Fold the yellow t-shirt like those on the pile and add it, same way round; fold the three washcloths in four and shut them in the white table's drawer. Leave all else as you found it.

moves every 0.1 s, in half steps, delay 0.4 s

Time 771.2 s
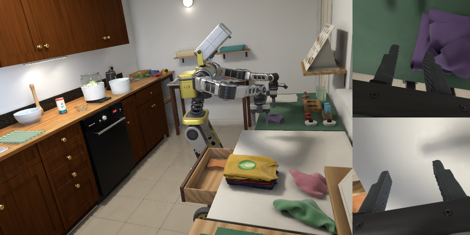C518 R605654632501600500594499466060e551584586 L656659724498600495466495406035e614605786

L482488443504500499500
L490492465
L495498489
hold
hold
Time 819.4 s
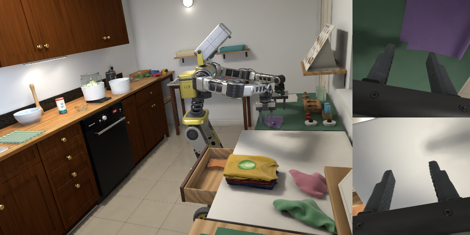C518 R617654641499600500594501465046e563585592 L662661711500600501406500534046e619602768

R549528540
R539528534
R531524527
R524520521
R513510511
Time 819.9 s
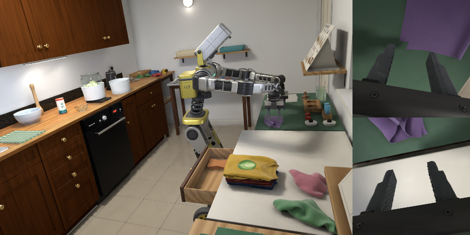C518 R633658654499600500594501465046e580588608 L662661711500600501406500534046e619602768

hold
R500500500
hold
R500502500
R500508498500500502500 L500508500
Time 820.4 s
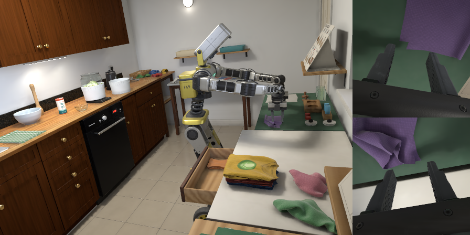C518 R640664661500600500594500465046e585592617 L662661711500600501406500534046e619602768

R500514498501500504503 L500518500
R500520498501500506500 L501528498
R500526498503500505500 L501534498500500500506
R500530498 L501536498
R498528500 L501536498
R500522500 L500530498
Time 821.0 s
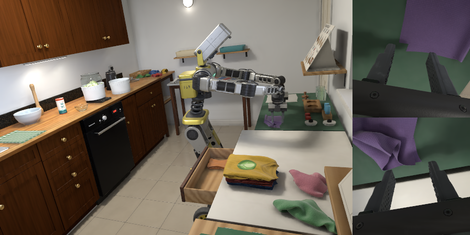C518 R640666660498600501594502465049e585593618 L662664711500600500406500534046e619603768

R500516500 L500520500
R500510498 L500510500
hold
R500500500
L500500500
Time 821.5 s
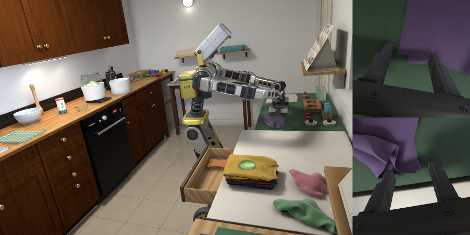C518 R640673660496600502594505465049e585597620 L663673710500600500406499534052e618607766

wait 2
R500500500 L500502500
R500504500 L500504500
R500508500 L500504500
R500508500 L500506500
R500508500 L500506500
R498510500 L500506500
L500506500
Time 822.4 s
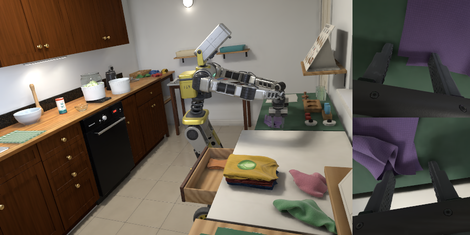C518 R640674660496600502594504465049e585598620 L663674710500600500406500534052e618608765

R498510500
L500506500
hold
hold
L499506502
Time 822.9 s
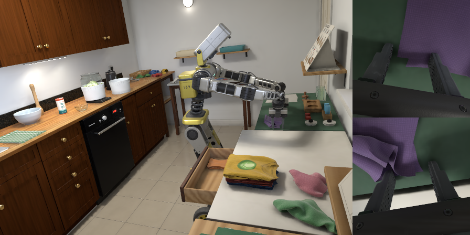C518 R640675660497600502594504465049e585599620 L663675710500600500406500534052e617608765

L498506507
L496506511
L495506514
L495506514
L495508514
L495508515
L495508515
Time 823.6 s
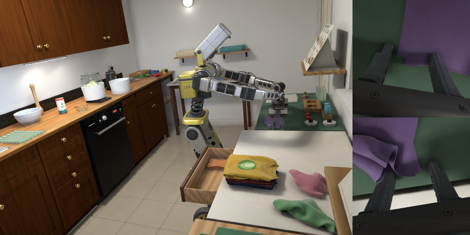C518 R640675660497600501594503465048e585599620 L662675711500600500406500534051e617608766

L497508513
L498508509
hold
hold
hold
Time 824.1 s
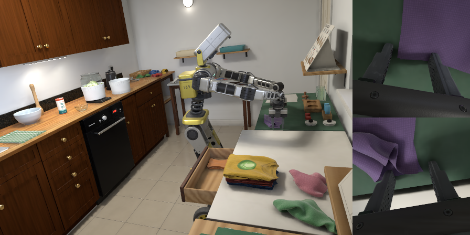C518 R640675660497600501594503465048e585599620 L661675714500600500406500534051e617608770

R500504502
R501500504
R502498510
R504500516
R502506510
R501510504
R500510500
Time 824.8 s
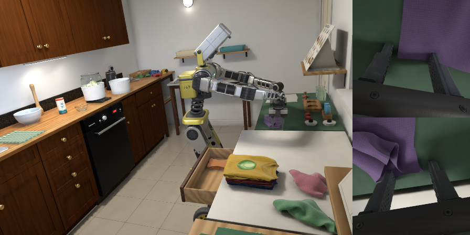C518 R640675660496600502594504465049e585599620 L661675715499600500406499534051e617609771

hold
hold
R500510500500498502495 L499508504500500502495
R498510500 L497508505503500505500
R494508501500500502496 L495506505503500505495
R492508502 L495508503
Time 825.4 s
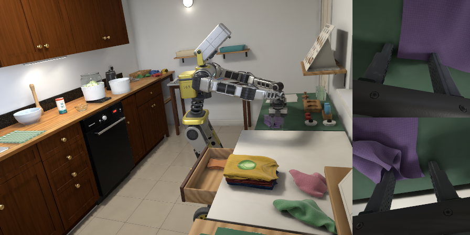C518 R641675662497600502594504465048e586599622 L661675715500600500406500534051e617608771

R490508502501500504495 L495508503500500502496
R489510505 L493508506
R489510505501500504496 L491508506503500503495
R487510505 L489508507
R486510503501498506495 L491510504503500503495
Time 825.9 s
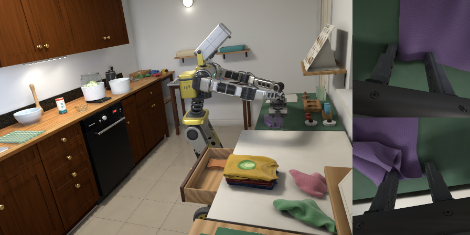C518 R641675662497600501594503466039e586599622 L660675715497600501406497534041e617608770

R484510504502498508500 L489510505
R486510503502500508494 L489510505501500506494
R485510506502500508500 L487510505
R487510505504500507495 L489510505504502507495
R485510506504500509500 L487510505504502509500
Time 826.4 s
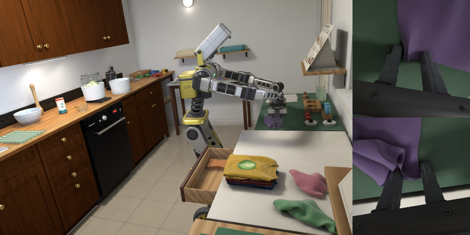C518 R640675663497600501594504466027e586599621 L659675716496600502406495534028e617609770

R484510504502500510495 L489510505504500507495
R484512504 L487510505
R484512504501500504493 L487510505501500504493
R481510507501500504493 L483510508501500504493
R484510504501500504495 L489510507500500502495
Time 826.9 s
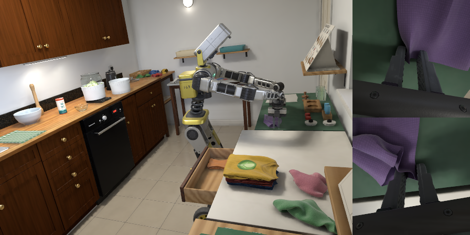C518 R639675663493600503594507466018e586599622 L658675716492600503406492534018e617608770

R488510503
hold
hold
L495508505
hold
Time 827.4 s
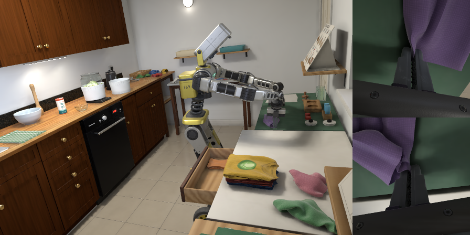C518 R637675664492600503594509466002e585599621 L656675717491600503406491534003e617609771

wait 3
R492504500 L495502505
R490496500498498500500 L493496506502500500500
R492486500498498499500 L495486505501500496500
R494476499497500497500 L495476505501500494500
R492470500497500497500 L495470503
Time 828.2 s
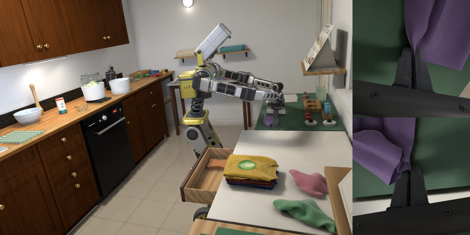C518 R636675664491600504593509466002e585600621 L656675717491600503406491534002e616609771

R492468502497500495500 L493466504499500496500
R490466502497500495500 L491466504499500494500
R486466503499500496500 L489466505499500494500
R486470503499500496500 L489470505499500496500
R488476503 L489476505499500496500
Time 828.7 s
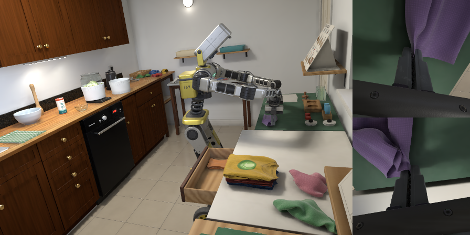C518 R634669664494600502594506466002e585597618 L654669718494600503406493534002e616608775

R491482504498500499500 L489484505
R493486504498500499500 L493488504
L496492501500500500500
hold
hold
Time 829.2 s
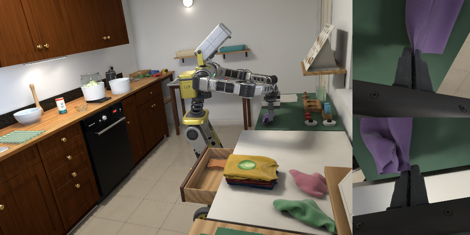C518 R631661665498600501594502466002e583593614 L651661719499600501406499534002e616605781

hold
hold
R500500498
hold
hold
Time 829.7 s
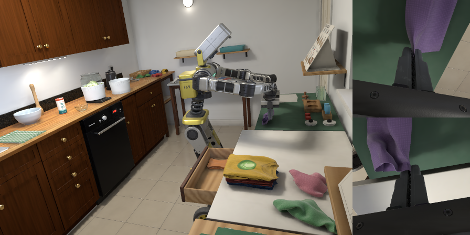C518 R630660666498600500594502466002e583592614 L650660719499600501406498534002e616604782

R500500500
hold
R496492501 L497494503
R490482502500500498500 L491482504500500498500
R485470506e495480489 L485470506
R481462507e495472487 L479460507
R475452508500502498500 L475452508500500500500
R469448509 L472448511498500499500
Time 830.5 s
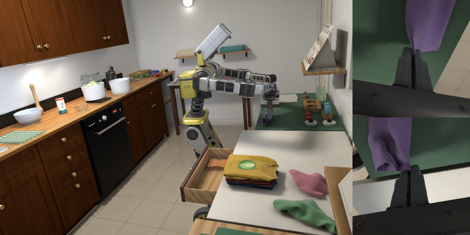C518 R630659666498600500594501466002e583592614 L649659719499600501406499534002e616604782

R470448511 L470450511
R474452510 L472454511
R479462507 L479462507
R482472504500500500500 L483472506
R488484503 L489484505
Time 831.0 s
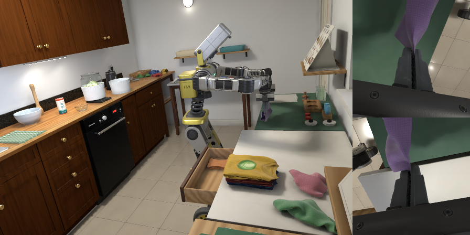C518 R623647668501600500594499465002e582585610 L643647722501600500406501534002e615600787

hold
R500500500
hold
hold
hold
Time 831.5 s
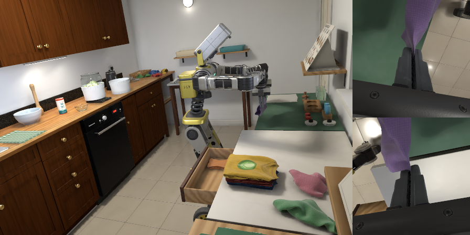C518 R619639670501600500594499465002e581581609 L638639723501600500406501534002e615597791

hold
hold
hold
R494504501 L496504501
R491506504500500498500 L490506502
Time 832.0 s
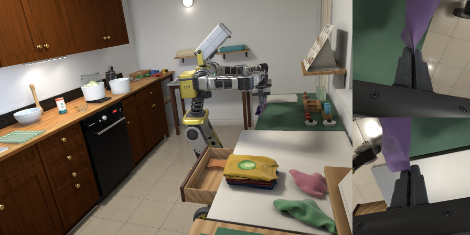C518 R619639670500600500594500465002e581581609 L638639723500600500406501534002e615597791

R489508505 L489508505500500498500
R489510505 L489510505
R489512505500500498500 L487512505500500498500
R489512505 L489512505
R489512505500500498500 L488512503500500498500
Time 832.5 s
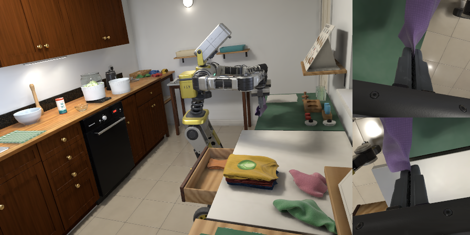C518 R617640671501600500594499466002e581581608 L637640724501600500406501534002e614598791

R489514505500500498500 L488514503500500498500e496498509
R491516504499500496500 L491516504500500498500
R493518504 L493516504500500498500
R496520501498498499500 L494520501500500498500
R498522500 L498524500
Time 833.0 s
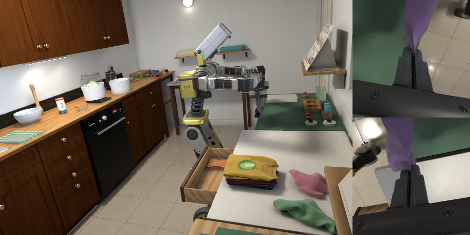C518 R614643672503600499594497465002e580583608 L634643725503600499406503534002e613599794

R500526500500500502500 L502528500500500502500
R504530499503500503500 L504528499501500504500
R508530498501500506500e500512502 L508528498503500505500
R509528496502500508500e504508507 L510528498503500505500
R515524494504500507500 L515526494502500508500
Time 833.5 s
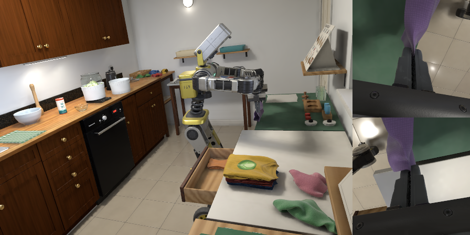C518 R613648673504600498594496466002e580586608 L632649725504600499406504534002e612600795

R521520493504500507500 L521522493502500508500
R527518492502500510500 L526518490504500509500
R530518489502500510500 L528516489504500509500
R530518489504500509500 L530516489502500510500
R528516489504500509500 L529516491502500510500
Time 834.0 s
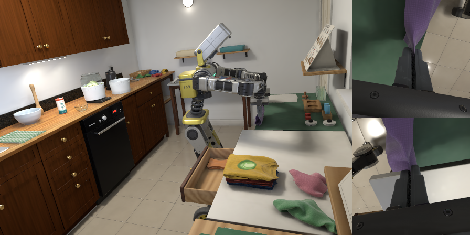C518 R616656672498600501594502466002e581589610 L635656724497600501406497534002e612603792

R527516492502500510500 L527518492504500509500
R525518492502500510500 L527518492504500509500
R523518492504500509500 L525518492504500509500
R523518492504500509500 L523516492504500509500
R523516492502500510500 L521516493504500509500
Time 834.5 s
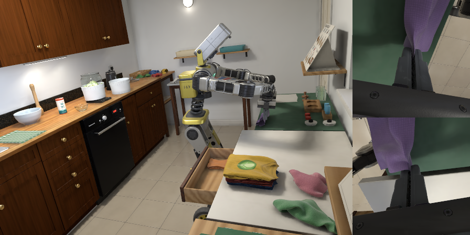C518 R624661669488599504593513467002e582592613 L643661722488599505407487534002e615605784

R521514493502500510500 L519514493502500508500
R517514494502500510500 L517514494502500508500
R515512494502502510500 L515512494502500510500
R513512495504500507500 L515512494504500509500
R513510495504500507500 L513510495504500507500
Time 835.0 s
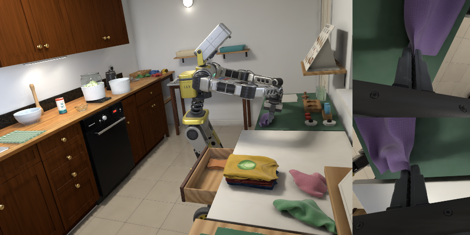C518 R630665667479597508592523467002e585596619 L649665719478597508409477533002e618605773

R511510495502500508500 L511508495503500505500
R510510498501500506500 L510508498503500505500
R510508498501500506500 L510510498501500506500
R507506496501500506500 L508508498501500506500
R507506496501500506500 L508508498503500505500
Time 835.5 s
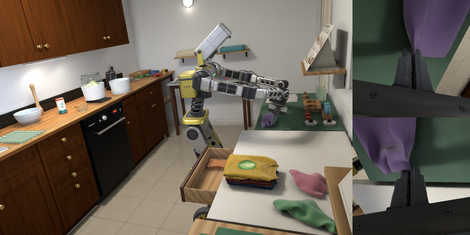C518 R634668665471595511589531468002e588599626 L653668718471595511411469532002e618605763

R507506496501500504500 L506506499
R504504499 L504502499500500502500
R500502500500500502500 L502500500
hold
hold
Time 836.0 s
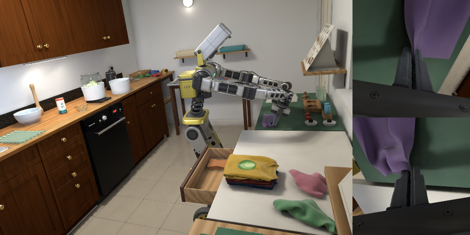C518 R636671664466593512587537468002e590600632 L655671717465593513413463532002e618605754

hold
R500500500500500498511 L500500500500500500511
R502500500 L502500500
R504500499500500498511 L504500499500502500516
R504500499 L504500499500502498500
R507500496499500496500 L505500497499500496500
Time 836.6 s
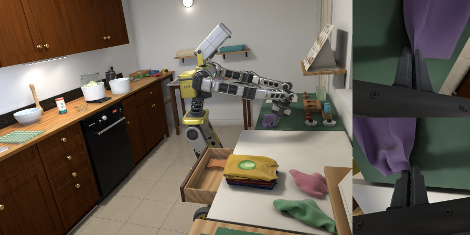C518 R636671664465593513587537468002e590601634 L656671717465593513413463532002e618605752

R515500494498500490500 L515502494496500491500
R527502492494500483500 L526504490494500483500
R536506487491500478500 L536506487492500477500
R542506486492500475500 L542506486492500475500
R543506483492500477500 L544506485492500477500
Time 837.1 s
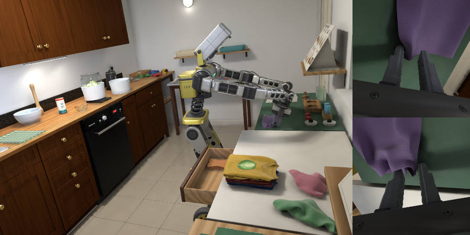C518 R638671664468594512588534468021e590601634 L657671716467594512412465533021e618604751

R541502484493500479500e504488499 L544504485492500477500
R531496491493500479500 L530496489491500480500
R515486494493500481500 L515486494493500481500
R506468499494500483500 L506470499494500483500
R500454500494500485500 L500456500495500487500e504482550
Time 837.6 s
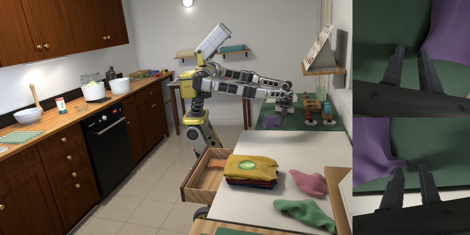C518 R647672660485599505593516466021e590599632 L666672713485599506407484534021e618604753

R487456505498500492500 L486456503
R472468511500500502500 L470468503500500502500
R461478516501500506500 L454476505501500504500
R453482519 L448480506501500504500
R466488514 L465490506501500504500
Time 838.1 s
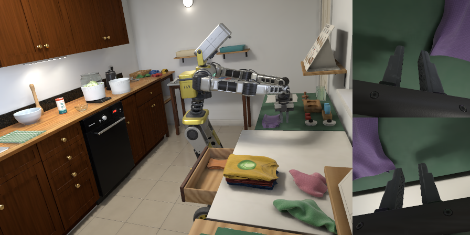C518 R651665659503600499594497466021e589594625 L670665711503600499406503535021e619603763

R489496505500500502500
hold
L500500498
hold
R495500497 L498500500500494500500
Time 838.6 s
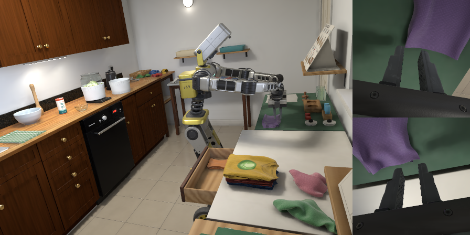C518 R642660663501600499594499466021e586590619 L660660713500600500406500535021e619602772

R492498494 L499500502500490500500
R492496492 L497500503500488500500
R492496494 L497500503500488500500
R492496492 L497500503500486500500
R491496490 L497500503500484500509
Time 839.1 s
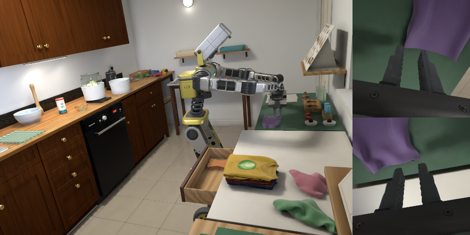C518 R641660662500600500594500466021e586590619 L660660713500600500405500532021e619602772

R489496490 L497500503500484500500
R489496490 L497500503500484500500
R487494489 L495500503500482500500
R487494487502502501509 L495500503500480500500
R486494485e490490482 L495500503500478500500
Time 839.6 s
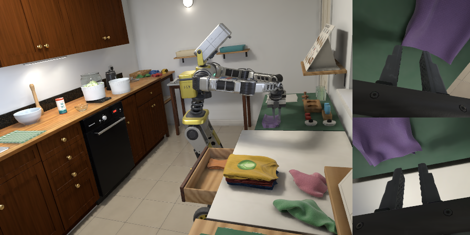C518 R639659660500600500594500466021e585590615 L659660714500600500402500519030e619602773

R484496485500500500500 L494500501500478500510
R482494484 L495500503500476500500
R480494484 L493500504500474500500
R481494482 L493500504500472500500e499498506
R479494480 L493500504500470500509
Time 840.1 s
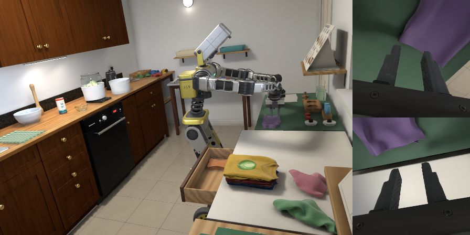C518 R635657657500600501594500465030e582588611 L658660714500600500400500501030e618603775

R478496478 L493500504500470500500
R476496477500500502511 L492500502500468502500
R476496477 L492500502500466502500
R476496477 L492500502500466500500
R473498474 L491502504498466500500
